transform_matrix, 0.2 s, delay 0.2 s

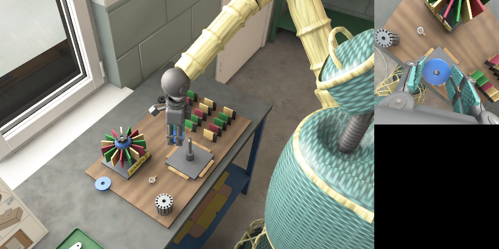R 540 83 185, 2 1 -100, 50 -87 0, 55. Camera 60 681 1046, 40 -56 -73, -81 -59 0
matrix: 0.868 0.496 0.019 0.540 0.496 -0.868 0.009 0.083 0.021 0.001 -1.000 0.185; gripper: 0.055

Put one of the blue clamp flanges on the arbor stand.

matrix: 0.869 0.495 0.015 0.535 0.495 -0.869 0.001 0.052 0.013 0.006 -1.000 0.181; gripper: 0.051
